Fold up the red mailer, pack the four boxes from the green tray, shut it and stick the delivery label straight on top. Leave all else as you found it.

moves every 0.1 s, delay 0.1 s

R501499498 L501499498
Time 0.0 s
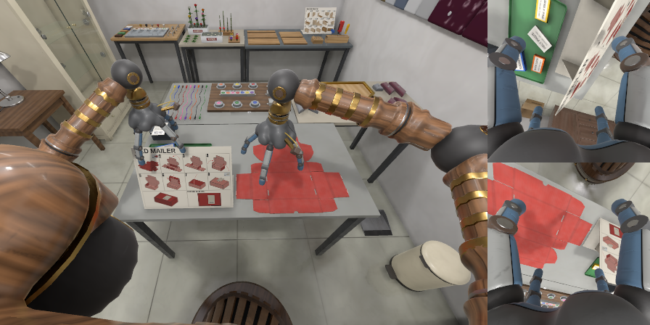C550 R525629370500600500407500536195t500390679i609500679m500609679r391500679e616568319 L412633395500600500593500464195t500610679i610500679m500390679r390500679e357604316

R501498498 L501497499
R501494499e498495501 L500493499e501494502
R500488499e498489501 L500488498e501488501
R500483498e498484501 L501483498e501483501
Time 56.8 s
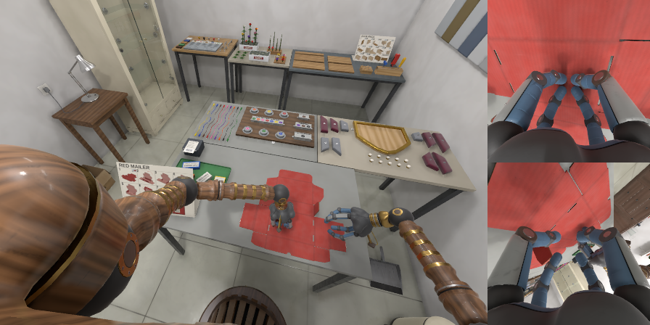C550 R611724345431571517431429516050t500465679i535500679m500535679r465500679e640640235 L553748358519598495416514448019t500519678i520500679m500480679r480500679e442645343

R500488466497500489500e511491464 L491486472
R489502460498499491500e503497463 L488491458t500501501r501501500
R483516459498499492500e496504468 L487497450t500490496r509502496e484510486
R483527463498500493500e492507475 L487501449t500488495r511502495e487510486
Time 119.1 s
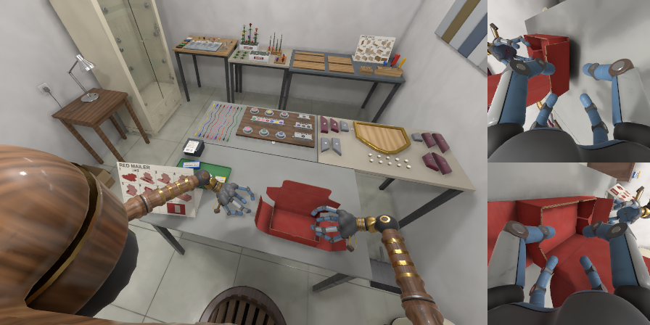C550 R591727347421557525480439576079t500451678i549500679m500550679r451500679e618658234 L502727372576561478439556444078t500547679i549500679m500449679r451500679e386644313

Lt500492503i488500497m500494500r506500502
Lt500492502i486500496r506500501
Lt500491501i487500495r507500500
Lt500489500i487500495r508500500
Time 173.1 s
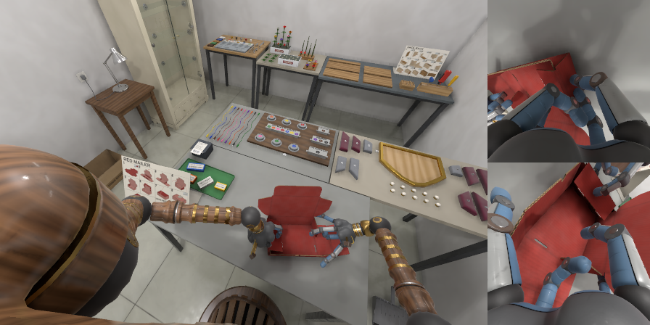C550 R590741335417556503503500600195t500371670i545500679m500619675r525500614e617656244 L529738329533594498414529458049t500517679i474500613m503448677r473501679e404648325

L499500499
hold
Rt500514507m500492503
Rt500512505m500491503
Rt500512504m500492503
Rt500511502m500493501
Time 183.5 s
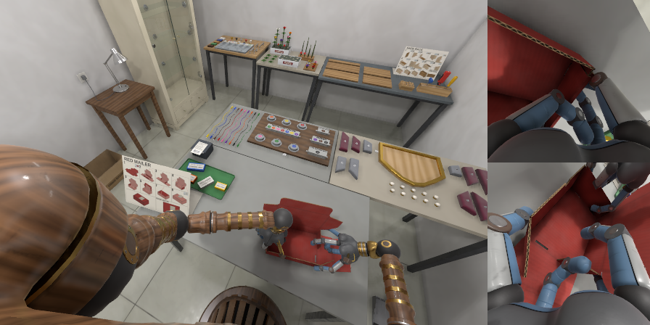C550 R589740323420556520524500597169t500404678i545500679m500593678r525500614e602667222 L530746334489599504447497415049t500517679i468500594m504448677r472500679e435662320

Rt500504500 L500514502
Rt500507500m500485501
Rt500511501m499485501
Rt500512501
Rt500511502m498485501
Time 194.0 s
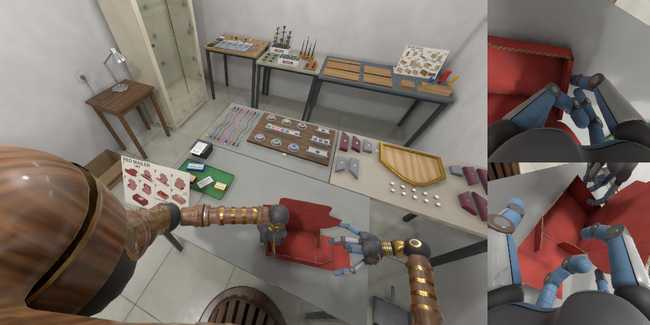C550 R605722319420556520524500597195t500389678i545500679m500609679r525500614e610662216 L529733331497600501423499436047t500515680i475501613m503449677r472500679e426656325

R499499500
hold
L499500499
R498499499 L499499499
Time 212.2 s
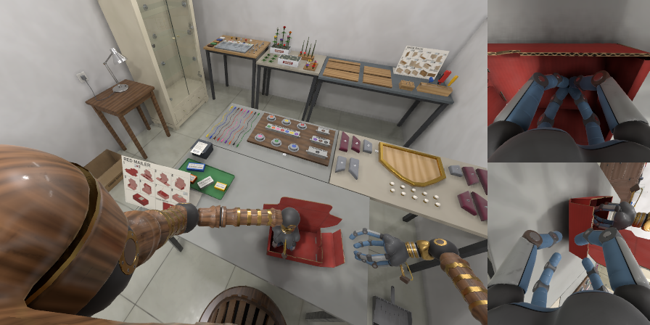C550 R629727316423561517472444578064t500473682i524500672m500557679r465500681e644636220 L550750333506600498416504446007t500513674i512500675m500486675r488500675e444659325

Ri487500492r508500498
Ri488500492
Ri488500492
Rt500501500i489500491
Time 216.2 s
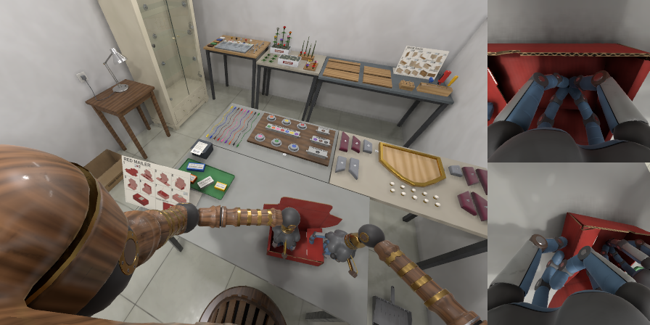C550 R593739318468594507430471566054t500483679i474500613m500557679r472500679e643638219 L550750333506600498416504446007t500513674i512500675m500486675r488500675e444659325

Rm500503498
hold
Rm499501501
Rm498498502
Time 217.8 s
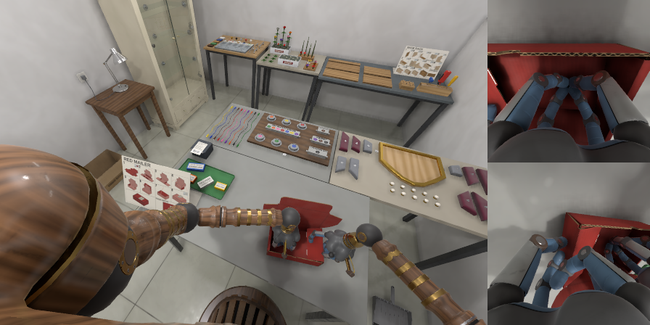C550 R593739319472596506437477574056t500483679i474500613m501559679r473500678e641639220 L550750333506600498416504446007t500513674i512500675m500486675r488500675e444659325

R500501501495514496500m493491501r499498500
R501501501495517497500m494493500r500501500
R501502502495518499500t500501499m495495499
R502502502495517500500m497499498
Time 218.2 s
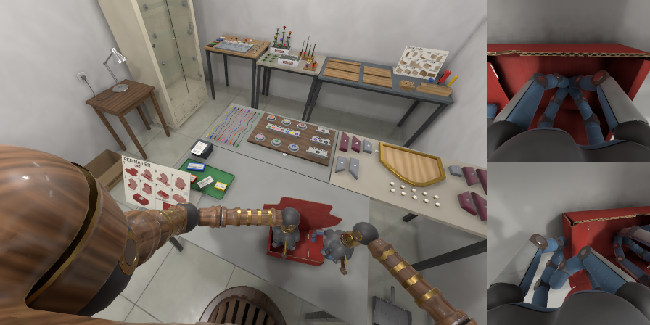C550 R593740319476597505455484588052t500482679i474500613m499554680r472499679e638643219 L550750333506600498416504446007t500513674i512500675m500486675r488500675e444659325

R503501501496516500500m498504498r501501500
R503501501497516500500m498506498
R503501500497515500500m499503500
R502502500496514500500t500500501m497501501
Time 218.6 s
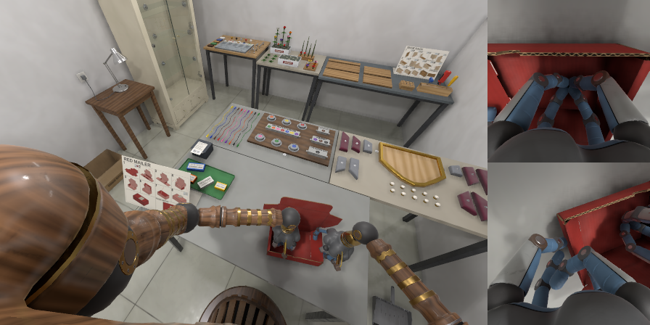C550 R594740319476597505477489597056t500483678i474500613m504558678r473500679e634646217 L550750333506600498416504446007t500513674i512500675m500486675r488500675e444659325

R503502501497513500500t500499501m492500502
R503504501498510500500t500499501m489498502
R503506500m489498502
R502508500498503499500m489498501
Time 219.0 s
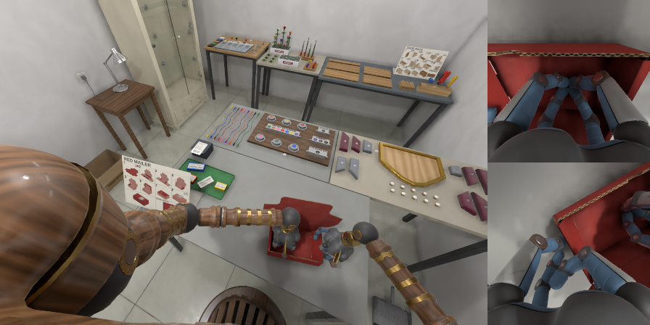C550 R594741320476597506489491599055t500482679i474500613m510557679r473500679e632648217 L551750333506600498416505446007t500513674i512500675m500486675r488500675e445659325

R502511500498502498500t500501500m489499501
R502511499498502496500 Li500500501
R501510499498502494500
R500508499497502493500
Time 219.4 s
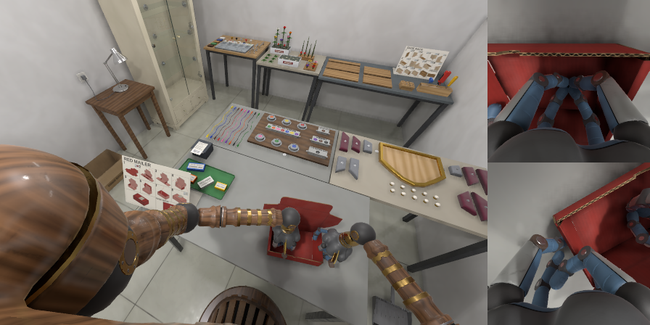C550 R594743320480598505489492599055t500483679i474500613m511558679r473500679e631649218 L551750333506600498416504446007t500513674i512500675m500486675r488500675e445659325

R500506499496501491500t500499499m489499499
R500506499496501490500i502500502m489498498 Lt500503502i501500500m500499500r498500501
R499507500497502490500i503500506 Lt500503503
R499507500497502490500t500498500i504500510m490497498 Lt500504503m500499501
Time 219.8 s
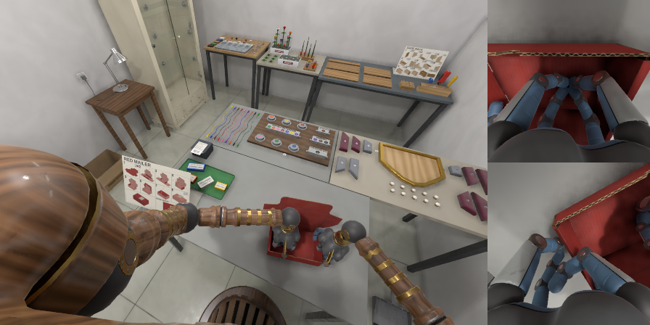C550 R594744320493600502489497599055t500482678i473500607m508558677r473500679e631650222 L550750333506600498416504446007t500513674i513500675m500486675r488500675e445659325

R499507500497501490500t500499501i504501512m490497500 Lt500503502m500501500
R499508500497501490500t500500501i504502512m490498501 Lr499500501
R498509500498502491500
R498511500498502493500 Li499500500
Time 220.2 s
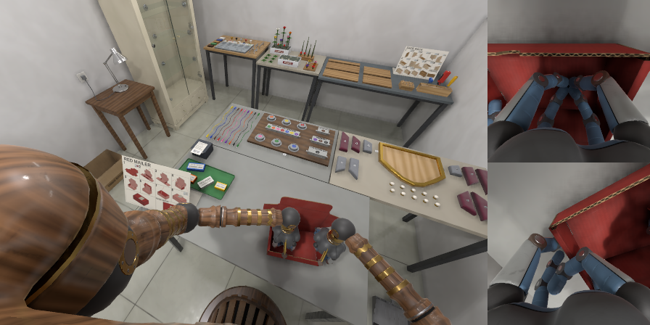C550 R594745320505600500490501599055t500482679i472499606m504556678r473500679e629651227 L550750333506600498416504446007t500513674i513500675m500486675r488500675e445659325

R499512500498502494500t500501500i504501512m492501502 Lt500502502m500502499r500500501
R500514499m489502502 Li498500499
R501515499t500501499i504502512
R502515499t500502499i504503513m489502501
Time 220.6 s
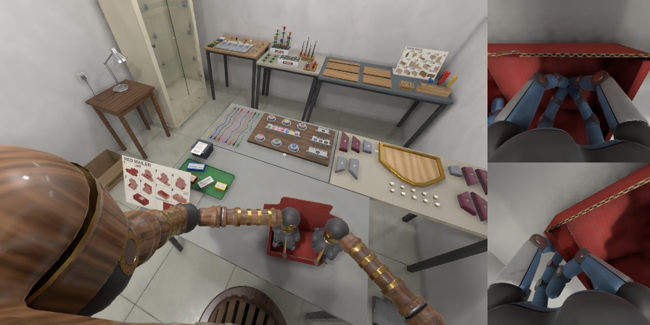C550 R594746321509600499491502600055t500482679i470499601m502558679r473500679e629651229 L551750333507600498416505446006t500513674i512500675m500487675r488500675e445659326

R502515499i503504513 Li499500500m500501500r499500501
R502513500498499498500i503504513m489501500 Li500500501
R502510500498495499500 Lt500503502m500500501r498500501
R501507500498493499500 Lt500504503i501500501
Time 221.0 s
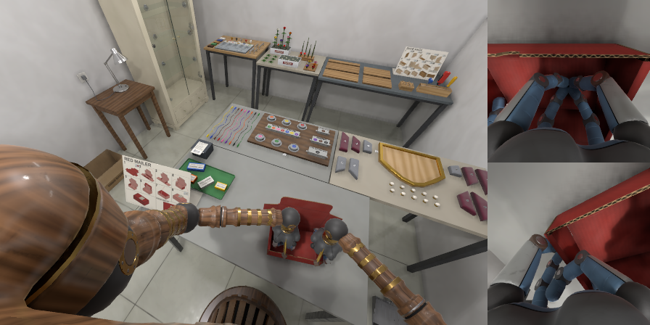C550 R594746320510600499486502599056t500484678i469501600m499559680r473500679e630651230 L551750334507600499416505446006t500513674i512500675m500487675r488500675e445659326

R501505500497492499500t500499501i503498512m501498499 Li502500501m500499501r497500502
R501499499498490501500t500497501i503496513m505496498 Lt500504503m500498501
R501490498498487503500t500497501m509496497 Li503500501
R501479497499486504500t500499500i503495512m503499499 Lt500505503m500497501r496500502
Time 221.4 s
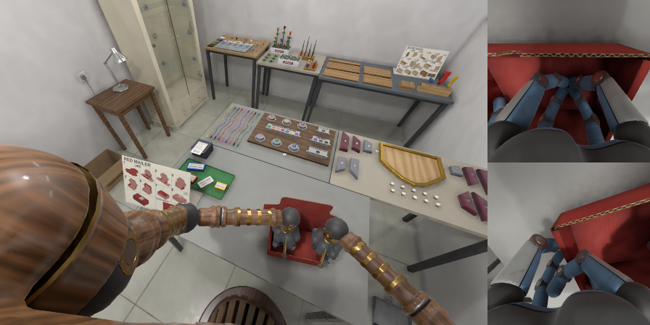C550 R594744319508600498470504595054t500481679i471499610m502555678r473500679e633647230 L550750333506600498416504446006t500513674i513500676m500487675r488500675e444659325

R500468498500487505500t500501500i504499509m498502501
R499471499501491504500i503502503 Lt500504503m500498501r497500502
R499486500500496502500i502503499 Li500500501m500500501r498500501
Ri500502496 Lt500502502i499500500m500501500r499500501
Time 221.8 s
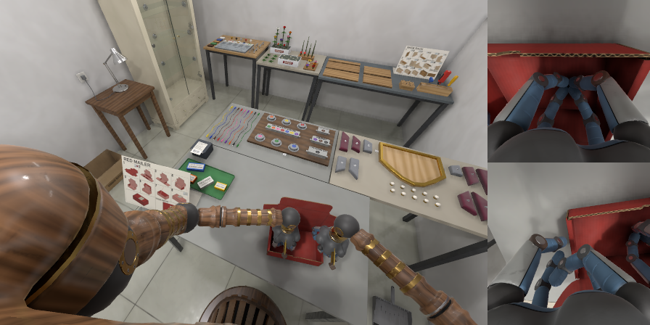C550 R594733319503600500457502590055t500482679i475499616m500557679r473500679e639641229 L550750333506600498416504446007t500513674i513500676m500486676r488500675e444659325

hold
R499499500 L499500500500500500500
hold
hold
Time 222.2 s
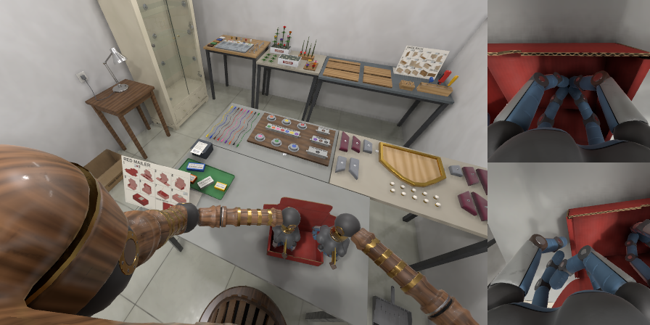C550 R594733319503600499457502590055t500482679i474500613m500557679r473500679e639641229 L550750332506600498416504446008t500514675i513500676m500486676r487500675e444659324

hold
hold
Lt500502502i501500500m500499500
R498497498501498500500 L498505499500500499500t500503502i502500501m500498501r498500501
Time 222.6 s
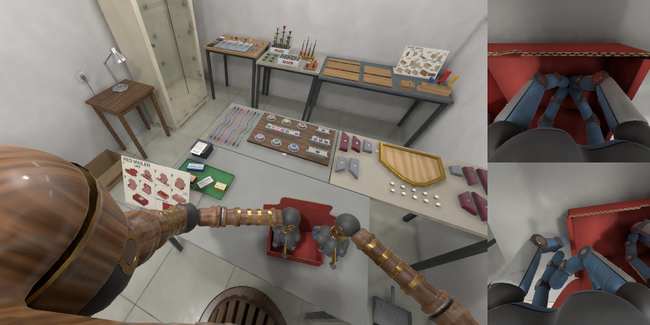C550 R594733319503600499457502590055t500482679i474500613m500557679r473500679e639641229 L550750332506600498416504446007t500514675i513500676m500486676r487500675e444659324

R498494498501497501500 L498509500t500504503i503500502r497500502
R499495499 L499509500t500505503m500497501r496501502
L499509500i503500502m500497502
Lt500506504i504500502r495501503
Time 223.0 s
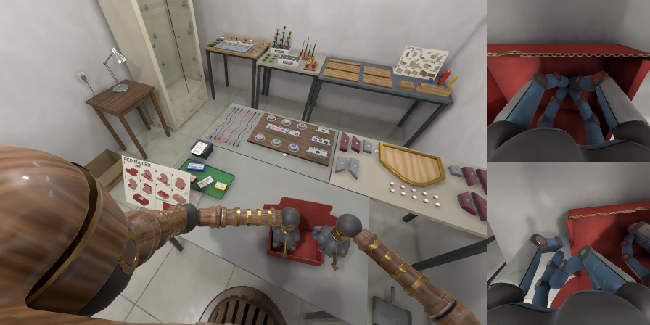C550 R594731319502600500455501589055t500482679i474500613m500557679r473500679e640640229 L550750333507600498416505446008t500513675i514500676m500485676r487499675e444659325

R499500500
R499497500500499501500t500488500i514500533m500480501r497500501 L499508500m500496502
R499482500501497503500t500482499i551500561m500478500r492500500 L499503500501500499500t500515505i513500503m500488503r486501504
R499469500501495505500t500481499i556500555m500487499r486500500 L499495500t500529505i528500504m500472504r471501505
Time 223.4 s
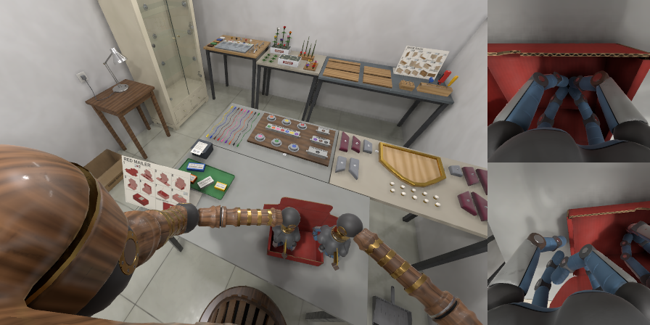C550 R593728319500600501453499588052t500472679i488500645m500544680r470500679e641639228 L550750333507600498416505446012t500514675i516500677m500483677r485500676e444659324

R499476499t500481500i555500531m500503499r483500500 L500481499t500534504i535500502m500468502r463500503
R499491499500499501500t500482500i541500512m500513500r482500500 L501468498t500531501i529500500m500471500r469500501
Rt500485500i528500505m500514500r485500500 L501458497e499493511
L499454496t500507500e499492513
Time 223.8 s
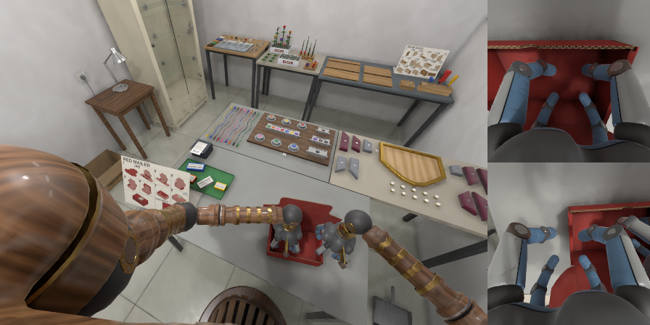C550 R593722318497600501450497587077t500451679i544500677m500548679r452500679e643637226 L551740332507600499416506446080t500551679i549500679m500451679r450500679e442658325

L494452496e495492511
R500500499 L486454497499499500500e489493508
R504499495500501500500 L471468498499496501500
R509498491500503501500 L458483499500492501500
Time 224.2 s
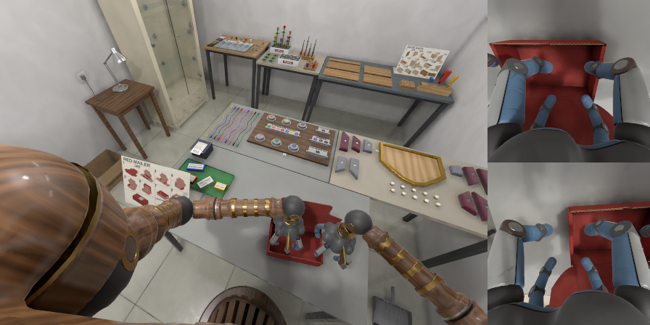C550 R594722317497600501451497587090t500445679i554500678m500555679r446500679e643636225 L544719330507600499417505444089t500554679i554500679m500445679r445500679e435655329

R513497488501504501500 L451489498500490501500
R514497487501504501500 L448489498499490502500
R515497487501504501500 L448489499499489502500e456492492
R516497488500505501500 L449489499499489502500
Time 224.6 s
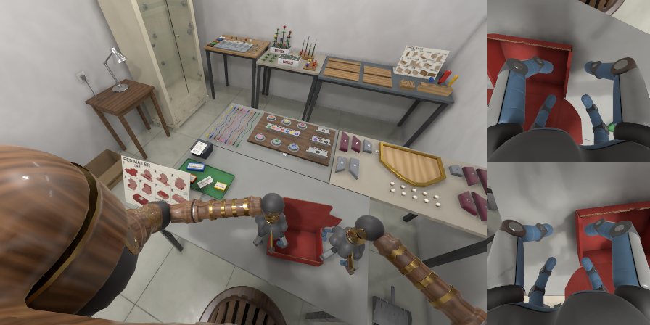C550 R601721313495600503456495590090t500445679i554500678m500555679r446500679e645634216 L524714330507600500427505432089t500554679i554500679m500445679r445500679e415654324

R516498488500505501500 L448489499499490502500
R516498488500504501500 L448489499499490502500
R515497487500504501500 L448489498499489502500
R515496487501504501500 L448489499499489502500
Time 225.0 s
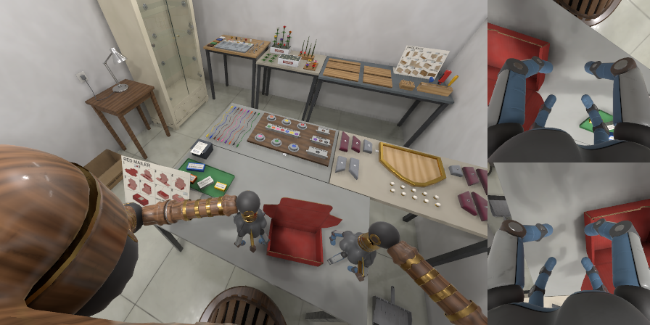C550 R608720308493600503462495592090t500445679i554500678m500555679r446500679e646632210 L504710330506600501437504422089t500554679i554500679m500445679r445500679e399650319

R515497487501505501500 L448488501499489502500
R516497487500505501500 L448488504499489502500
R516497488500504501500 L449489507499489502500
R516497488501504501500 L450489510499489501500
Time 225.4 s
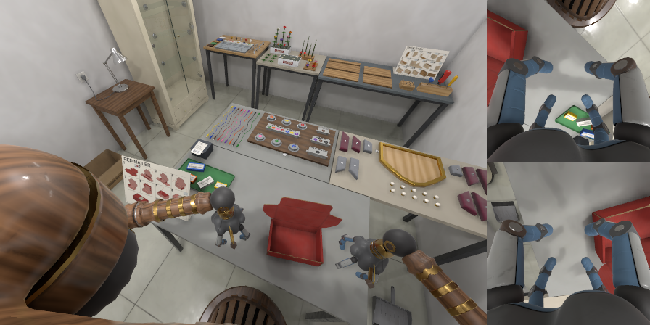C550 R615719303492600505469493595090t500445679i554500678m500555679r446500679e646630201 L482705331504600501451503413089t500554679i554500679m500445679r445500679e379641311

R516497487501504501500 L451488513499489501500e467480473
R515497487500504501500 L452488515500489502500
R515497488500504501500 L454488515500489502500e472472485
R516498488500504501500 L455489516500489501500e470462493
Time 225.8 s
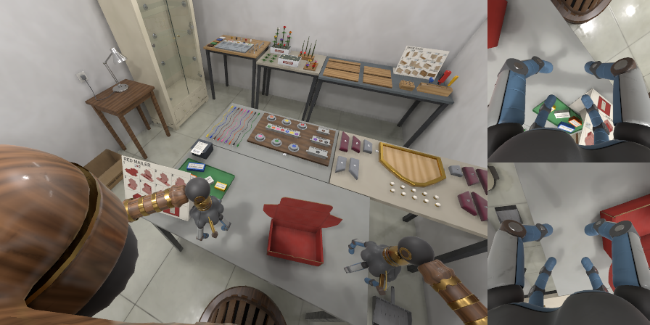C550 R623718297490599506476492597090t500445679i554500678m500555679r446500679e646627192 L459699338503600501468502405089t500554679i554500679m500445679r445500679e361628298

R515498488501505501500 L454489517500489501500e473465489
R515497487501505500500 L454488517499488501500e474461492
R515497487500504500500e505486490 L453487516499489501500e476459492
R513498489500503501500e513478495 L454488516500489501500e477453496
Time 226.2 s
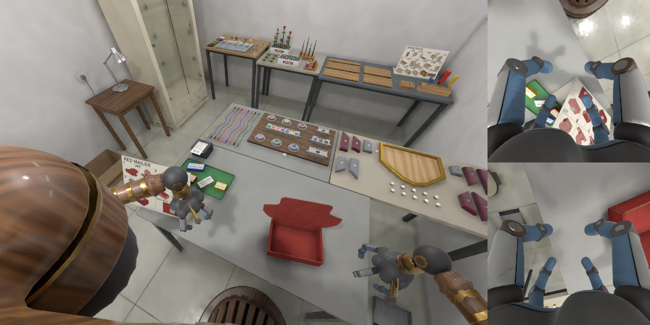C550 R629717292490599508482490598090t500445679i554500678m500555679r446500679e645625186 L441694345502600500483501401089t500554679i554500679m500445679r445500679e351615294

R510498492500502501500e510484497 L462490514500491501500e481452502
R507499495500502501500e503493496 L471492511500493501500e487459505
R504499497 L482495506500495501500e491470505
R502499497 L490497502e496482505
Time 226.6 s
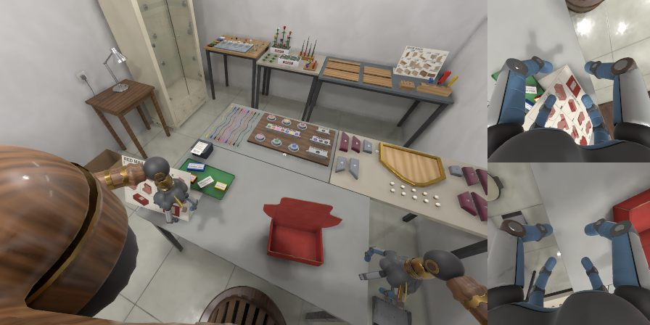C550 R633716290489599508485490598090t500445679i554500678m500555679r446500679e649619184 L426690351500600500497500400089t500554679i554500679m500445679r445500679e343595293

L496498500e498490504
Le499496502
hold
L500500499
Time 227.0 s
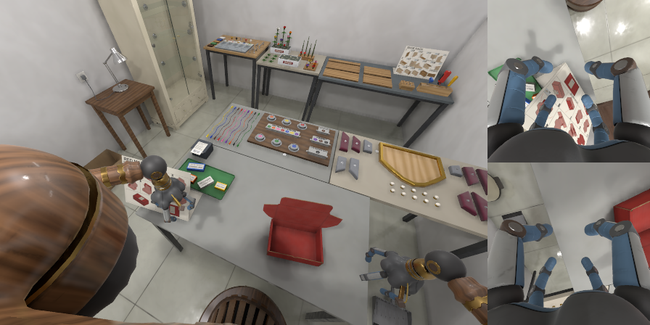C550 R634716289489599508485490598090t500445679i554500678m500555679r446500679e649618184 L424690352500600500497500400089t500554679i554500679m500445679r445500679e342590295

hold
hold
R500500499
L501500499
R500500499
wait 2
L499499499
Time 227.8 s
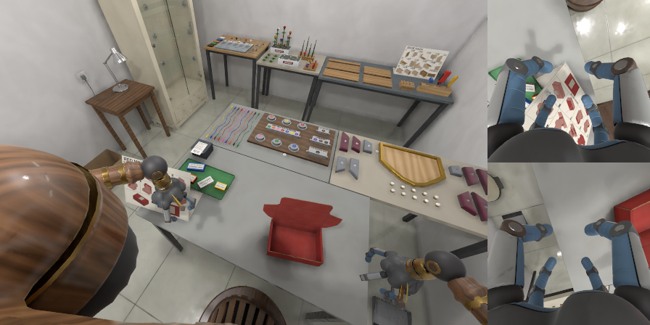C550 R634717289489599508485490598090t500445679i554500678m500555679r446500679e649618184 L424690352500600500497500400089t500554679i554500679m500445679r445500679e342590295

R500496499e500497500 L499496499e500496500
R500489499e500490500 L500489499e500489500
R500481499e500482500 L500482499e500482500
R500476499e500478500 L500476499e500477500
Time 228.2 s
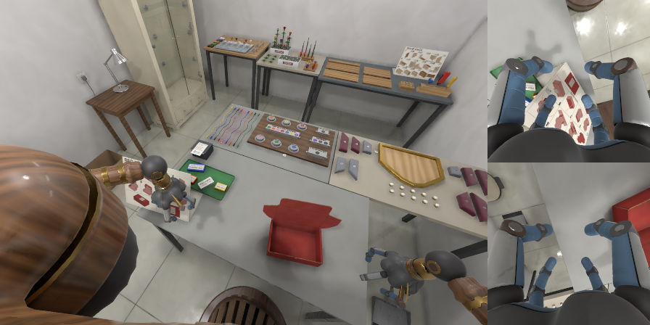C550 R634716289489599508485490598090t500445679i554500678m500555679r446500679e648619183 L424690352500600500497500400089t500554679i554500679m500445679r445500679e342591295

R500472499e501476500 L500472499e499475500
R499473499e502476500 L499472499e499475500
R500478499e501478500 L499478499e500478501
R500479499e500479500 L500480499e500479501
